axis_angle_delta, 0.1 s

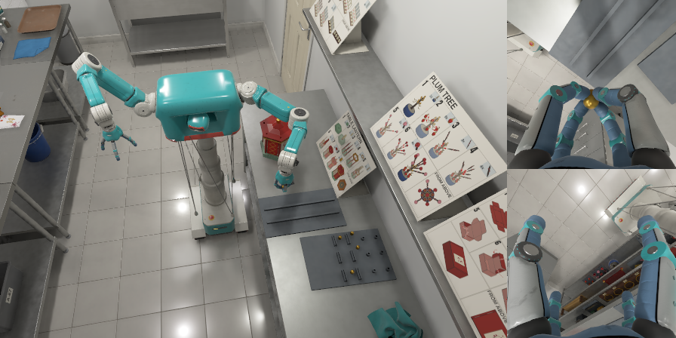R 294 -385 1283, 0 0 -100, 0 100 0, 126, tips 0 -73 123, 72 0 123, 0 72 123, -72 0 123. L 547 353 1130, 0 -1 -100, 7 100 -1, 9, tips 0 11 121, 12 0 120, 0 -12 121, -11 0 120. Base. Camera 1364 67 2451, -58 10 -81, 17 99 0

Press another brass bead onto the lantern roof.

right position: -0.1 0.0 0.0; rotation: 0.10 -0.99 -0.05 0.1
left position: 0.0 0.0 0.0; gripper: 0.0; thumb: 0.0 -3.3 -3.2; index: -4.2 0.0 -5.2; middle: 0.0 4.3 -5.4; ring: 4.2 0.0 -5.1
base: -6.5 0.0 0.1
